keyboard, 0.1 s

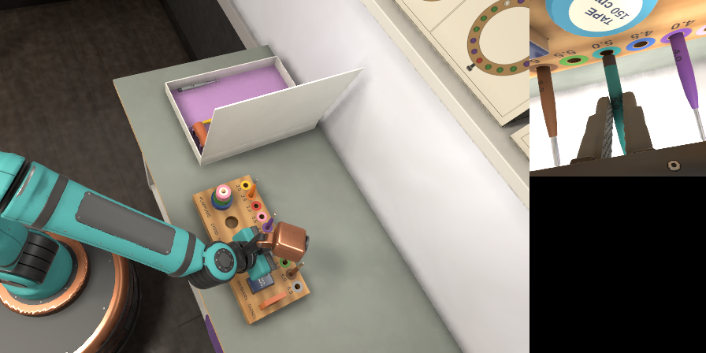R 202 869 281, 77 50 39, -45 -1 89, 12. Camera 1743, 16 87 47, 98 -18 0

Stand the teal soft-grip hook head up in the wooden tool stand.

> a1 x3
